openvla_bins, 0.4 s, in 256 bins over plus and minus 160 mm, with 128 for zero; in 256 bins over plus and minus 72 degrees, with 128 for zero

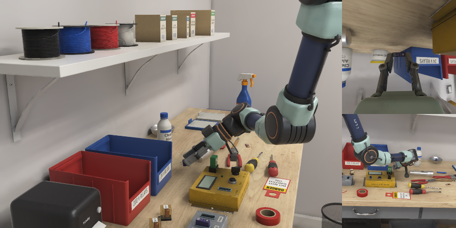R 60 150 1255, -77 61 17, 2 29 -96, 31. Base. Camera 517, 0 -97 -26

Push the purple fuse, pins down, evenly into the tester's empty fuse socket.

135 114 68 148 107 78 0 128 128 128
